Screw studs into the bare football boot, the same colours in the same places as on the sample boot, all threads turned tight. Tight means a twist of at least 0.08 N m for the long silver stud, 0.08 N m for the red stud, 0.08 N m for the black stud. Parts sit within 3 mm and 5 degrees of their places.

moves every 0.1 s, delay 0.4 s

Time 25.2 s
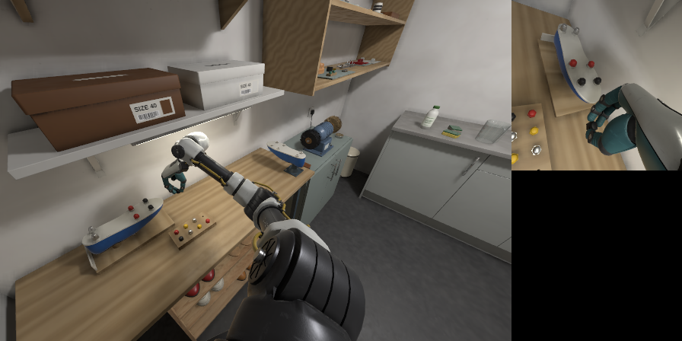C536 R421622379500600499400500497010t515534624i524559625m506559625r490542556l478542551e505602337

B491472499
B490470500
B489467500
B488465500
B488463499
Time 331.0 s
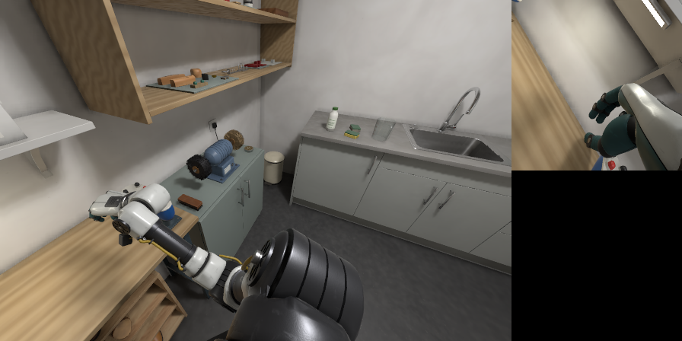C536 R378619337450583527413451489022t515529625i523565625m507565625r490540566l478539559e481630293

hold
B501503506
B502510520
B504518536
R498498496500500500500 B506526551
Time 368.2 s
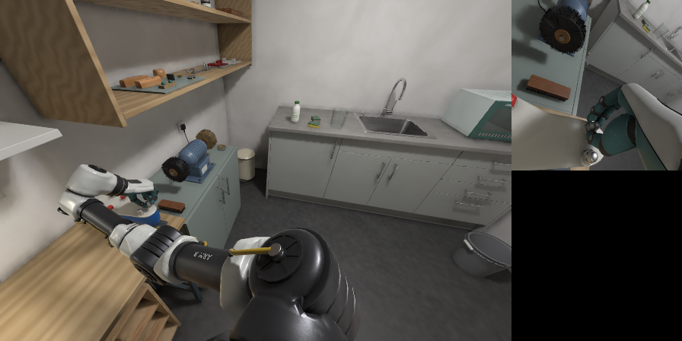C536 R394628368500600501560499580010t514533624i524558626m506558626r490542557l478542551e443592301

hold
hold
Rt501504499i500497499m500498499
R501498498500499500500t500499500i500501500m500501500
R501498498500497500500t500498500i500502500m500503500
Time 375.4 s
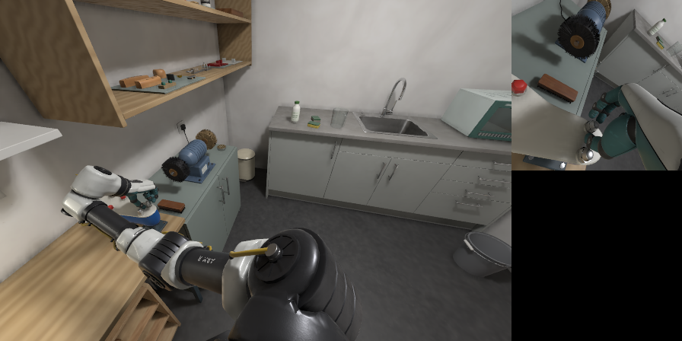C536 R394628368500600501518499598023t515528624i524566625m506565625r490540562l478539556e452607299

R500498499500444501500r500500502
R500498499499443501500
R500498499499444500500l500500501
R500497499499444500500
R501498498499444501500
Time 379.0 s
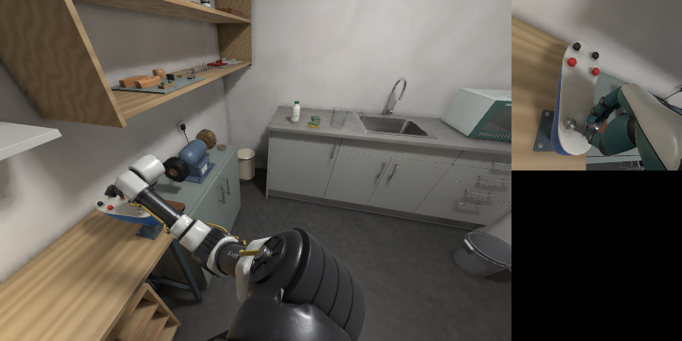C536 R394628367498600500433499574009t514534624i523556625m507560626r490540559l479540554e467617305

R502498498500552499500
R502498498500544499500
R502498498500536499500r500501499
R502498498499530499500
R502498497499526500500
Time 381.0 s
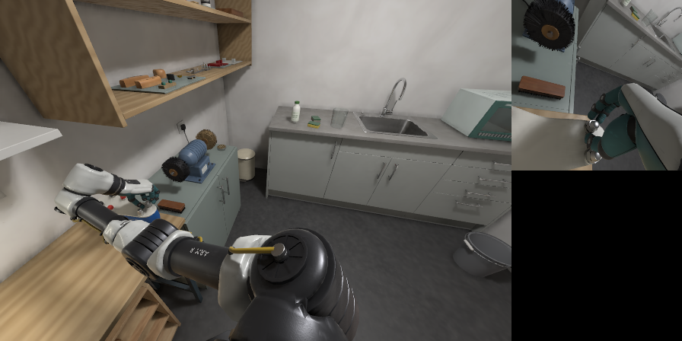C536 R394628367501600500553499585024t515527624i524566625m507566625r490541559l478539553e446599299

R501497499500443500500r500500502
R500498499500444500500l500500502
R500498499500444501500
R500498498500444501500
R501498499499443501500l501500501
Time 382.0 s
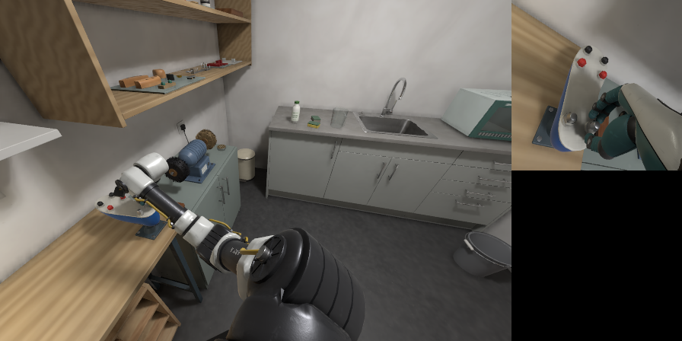C536 R394629367500600501403500526023t515528624i524565625m507565625r490540566l479539559e475612319

R501497499499472500500
R501497499500475500500
R501497498500477500500
R501498497500484500500
hold
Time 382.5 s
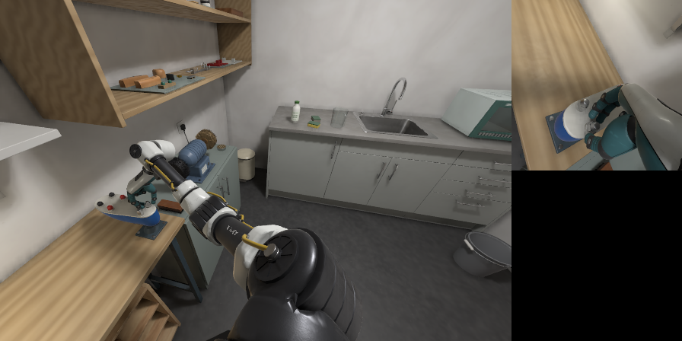C536 R394629367499600499414499448023t515528624i524565625m507565625r490540566l479539560e465594326

R502498498
hold
hold
R501498498500501500500t500504500i500496500m500495500
R501498498500502500500
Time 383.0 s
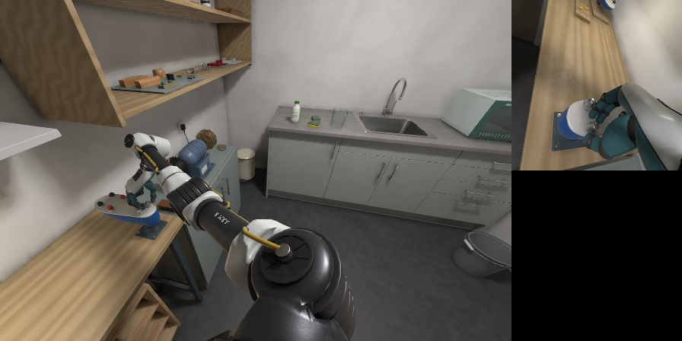C536 R394628367499600499432499427023t515528624i524565625m507565625r490540566l479539560e458583326

R501497498500503500500t500504500i500496500m500495500
R502497498501503500500t500504500i500496500m500495500
R502498497501504500500t500499500i500496500m500495500
R501499498500506500500i500495500m499500500
R501499499500515500500i500495500
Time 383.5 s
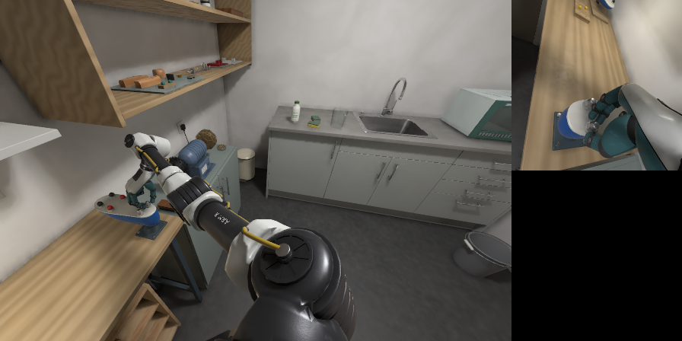C536 R394628367500600499430499428016t515531624i524562625m507561625r490540566l479539560e459584326

R502498499500525500500i500497500m500501499
R502498498500530500500t501509498i499497498m500494498l500500499
R502499499500535500500t502516495i498494497m500490496r500500497l500500497
R501499499501543500500t502521493i497491496m499487495
R501499498501550500500i498490496r500500497l501500497
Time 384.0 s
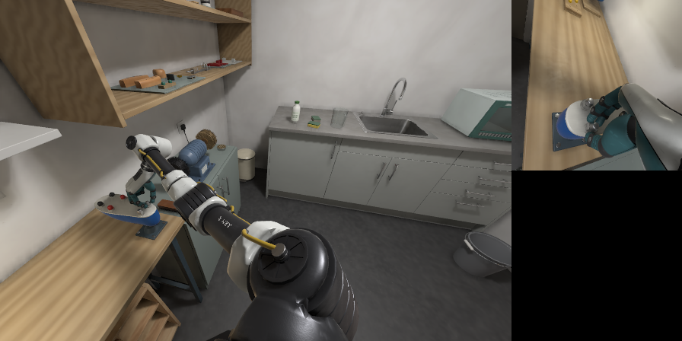C536 R394628367500600499419500441014t515530624i524557626m506560626r490540566l479539560e465595326

R501498498501554501500t501518494i498490496m499487494r500500497l501501498
R501498499500555501500l501501498
R500499499500555500500r500500497l500500498
R500499499500555499500r500500497l500500498
R501498499500555499500t501515495i498492497m500488495l500500498
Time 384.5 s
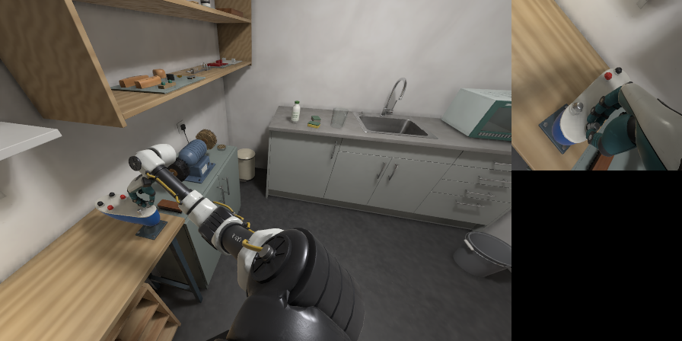C536 R394628367499600500400499510009t515535623i524556625m506559626r490540562l479539556e475612318

R501498499501551499500t502517494i498491497m500487494r499501498l500501498
R502498499501542499500r499501498
R502498498501535499500l500501499
R502498498500533499500t502516495i497492497m499488495r500501499l500501499
R502498499500532499500t503518493m498486493
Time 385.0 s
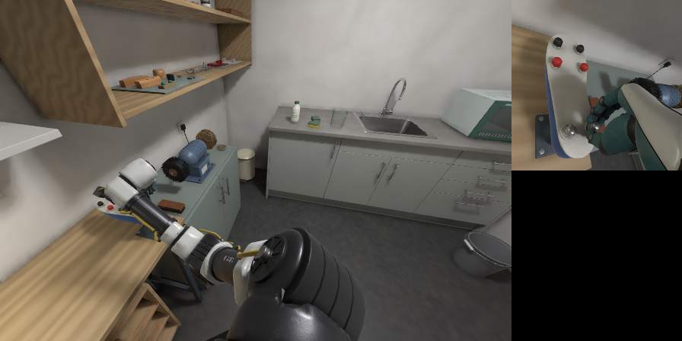C536 R394628367499600500452499587009t515534624i524556625m506559626r491540558l479540553e463615302

R502498499500532499500r500501499
R503498498500533500500t506518494r500501499
R503498498500532500500t507517494
R504498498499532499500
R504498498499532499500
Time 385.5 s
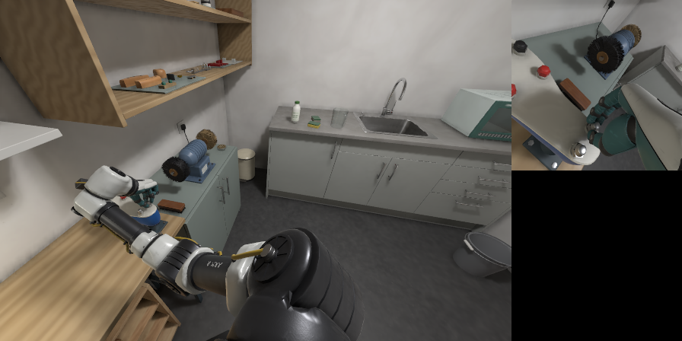C536 R394628367500600501511499599008t512535623i524555625m506560626r490542557l478541551e452607298

R504498498499527499500t510517494r500501500
R504498497500516500500
Rt511516495m501489495
Rt511518494i498490496m500489495
Rt511518494
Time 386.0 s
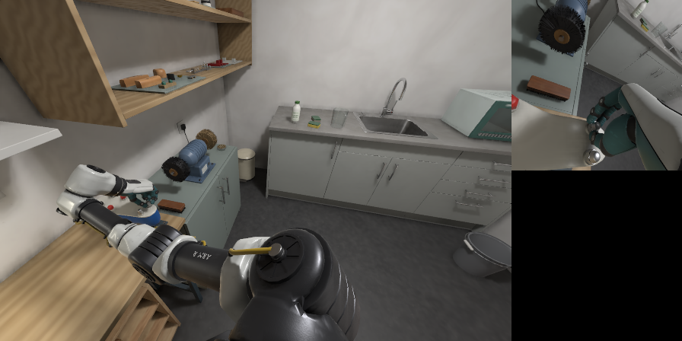C536 R395628367501600501562499578008t509534623i524556625m505558626r490542556l478541551e443592300

R501498498499500500500t509515495i498492496m500491495
R501498499499499500500t503506499i499497499m501497499
R501498499500498500500t500499500i499501500m501502500
R501498499500497500500t500497500i500503500m500504500
R500498498500495500500t500495500i500505500m500505500
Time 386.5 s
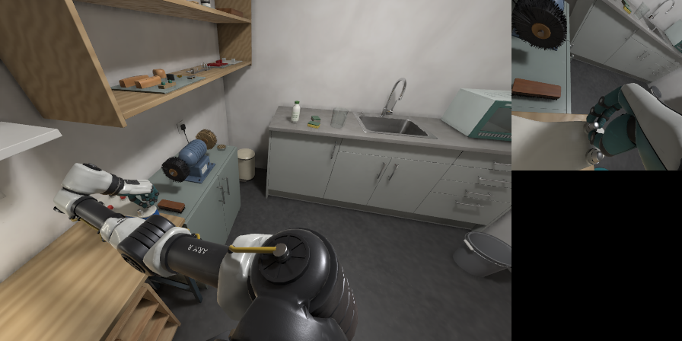C536 R394628367501600501568499573008t511534623i525556625m505557625r490543556l478542551e442590301

R500498499500484500500t502494500i500508500m500507500r500500503l501498502
R501498498500470500500t503496500i499506500m500505500r500498506l500498505
R502499498500461500500t503499501r500499504l500498505
R502498498500454500500t503501501r500497504l500499503
R501498499500449500500r500498504l500500502
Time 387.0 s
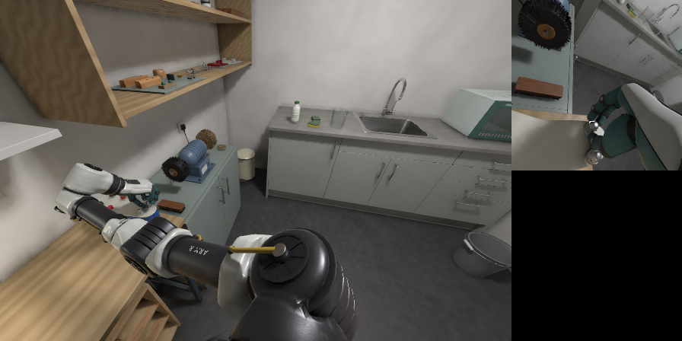C536 R394628367501600501559499580019t511529624i525562625m506563625r490543557l479541551e444594300

R501498499500446500500
R500498499500447500500i500499500l501500502
R500498499500447501500r500501502
R500498499500447501500l500500502
R501498499500446500500
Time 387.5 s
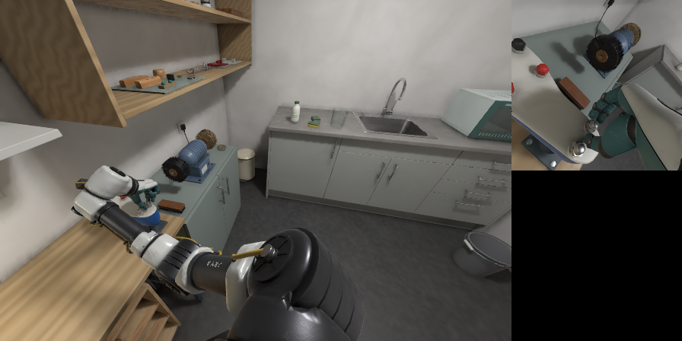C536 R394628367500600501482499598023t515528625i524566625m506566625r490540564l478539557e458613300

R501498498499452500500l500500501
R500498498499471501500
hold
R500498498
hold
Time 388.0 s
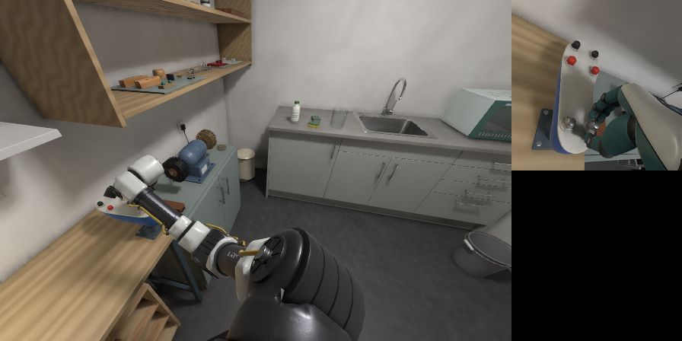C536 R394628367500600501411499545022t515528625i524565625m506566625r490541566l478539559e473615313

hold
hold
R501499500
R500499500
hold
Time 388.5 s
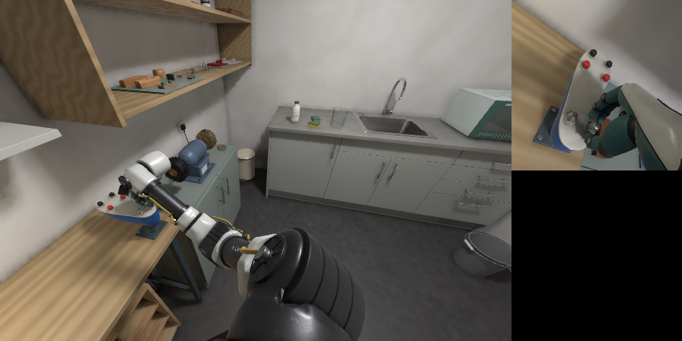C536 R394628367499600500407499537022t515528625i524565625m506566625r490541566l479539560e474614315

R500498499
hold
hold
Rt500506500i500496500m500495500
hold
R501498498500501500500t500506500i500495500m500495500
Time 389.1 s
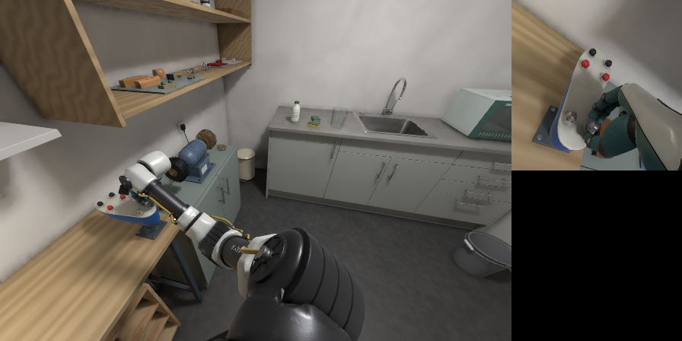C536 R394628368499600500407499537022t515528625i524565625m506566625r490541566l479539560e474614315

R501498498500502500500t500501500i500495500m500495500
R500498498500503500500i500497500m500495500
R500498499500506500500t500506498m500498499
R501498499500518500500t501515495i499496498m500496497r500500497l500500498
R501498498500530500500t502519494i499494498m500495497l501500497
R500498498501537500500i498493497m500494497
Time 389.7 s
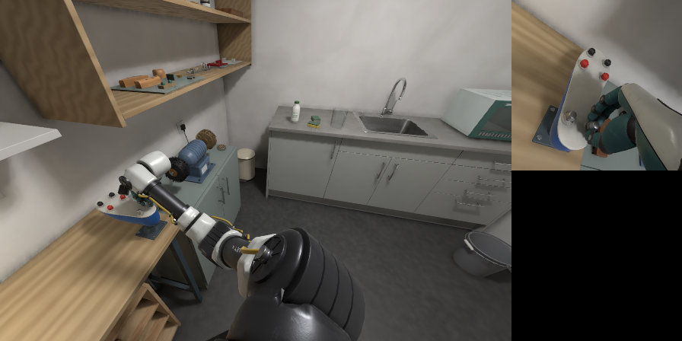C536 R394628367499600500408499540013t515532625i524559626m506559626r490541566l479539560e474614315

R500498499501538499500t504518494i498491497m499492497r500500497l501501497
R500497499501538499500t506520493i498490496m499491496
R500497499500539500500t507521492r500500497l500500498
R500497499501539500500t509521493r500500497l500500498
R500497499501536500500m500491496l500500498
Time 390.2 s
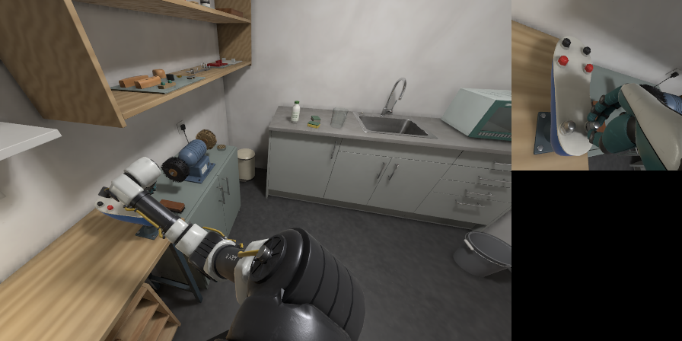C536 R394629368499600500438499578009t512535624i524559625m506559625r490540563l479539556e467617306

R499497499501524500500t512520493r499500497l500501498
hold
Rt516519493i497492497m499491496r500501498l500501498
R500497499
Rt517519493i497491497l500501499
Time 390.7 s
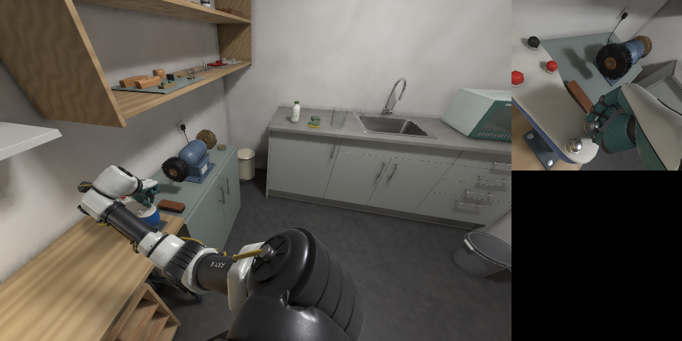C536 R394629368500600501493499600005t507538623i525557624m506558625r490540559l479540553e457612299

Rt509510497i498495498m500496498
Rt499500500i500499500m501501500r500499501l500500501
Rt500498500i500502500m501503500
Rt501496500i500504500m501505500
Rt504488500i501511500m500511500r500500502l500499502
Rt508484501i501515500m500513501r500500504l501499504
